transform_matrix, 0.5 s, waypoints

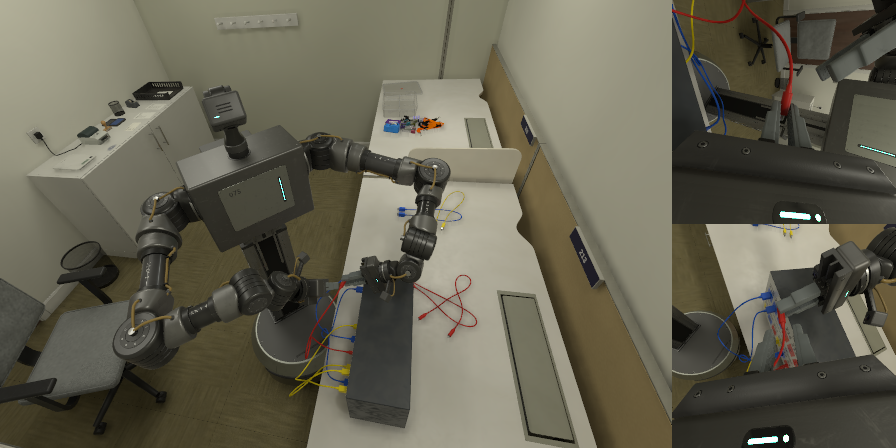R 427 63 334, -12 73 -68, 72 53 44, 25. L 412 128 290, -57 -72 -40, -40 -19 90, 12. Base. Camera 925 -137 1127, -63 31 -71, 52 85 -9
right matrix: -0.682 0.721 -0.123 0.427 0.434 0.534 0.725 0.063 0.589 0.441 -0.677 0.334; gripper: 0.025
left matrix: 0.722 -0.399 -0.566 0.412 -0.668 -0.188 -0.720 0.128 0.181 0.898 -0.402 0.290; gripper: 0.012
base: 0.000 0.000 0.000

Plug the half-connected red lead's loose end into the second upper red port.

right matrix: -0.678 0.726 -0.116 0.418 0.440 0.527 0.727 0.103 0.588 0.442 -0.677 0.290
left matrix: 0.722 -0.398 -0.566 0.412 -0.668 -0.187 -0.720 0.129 0.181 0.898 -0.401 0.290; gripper: 0.000
